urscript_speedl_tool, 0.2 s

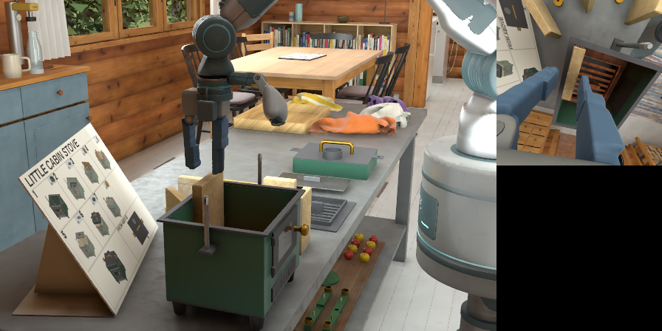R -65 350 1156, -1 100 0, 94 1 -35, 36. Base. Camera 590, 0 29 96, 100 0 0

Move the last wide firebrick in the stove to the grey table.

speedl(in_tool([0.002, -0.006, 0.121, 0.00, 0.00, 0.00]), a=5)
rq_move(154)
set_base([0.000, 0.000, 0.00])
